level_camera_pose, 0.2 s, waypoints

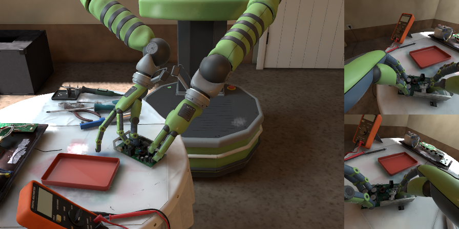R -107 585 821, 14 95 -26, -90 2 -43, 44, tips 22 45 145, 23 58 144, 5 150 136. L -47 567 764, -48 87 14, 28 0 96, 27, tips 14 -19 147, 24 -58 145, 6 -65 142. Camera 604, -1 52 85, 100 2 0
R473646455514595474410502457044t500500500i500500500m500500500 L488642441452587514528500596027t500500500i500500500m500500500

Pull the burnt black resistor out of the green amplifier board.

R473645456514596475410502457027t501508499i497488497 L488643441452587514527500596013t506473499i496521490m500506498
